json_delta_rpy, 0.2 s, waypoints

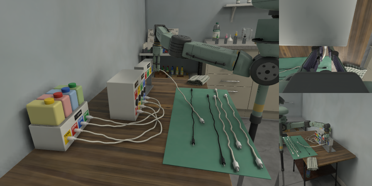R 536 -595 903, 7 -3 -100, -39 -92 0, 14. Base. Camera 775 648 1229, -8 -92 -37, -99 11 -4

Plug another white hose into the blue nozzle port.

{"arm": {"position": {"x": 10.8, "y": -5.6, "z": -2.2}, "rotation": {"roll": -0.7, "pitch": -0.8, "yaw": -0.1}, "grip": 0.00}, "base": {"forward": -0.1, "left": 0.1, "turn_left": 0.0}}
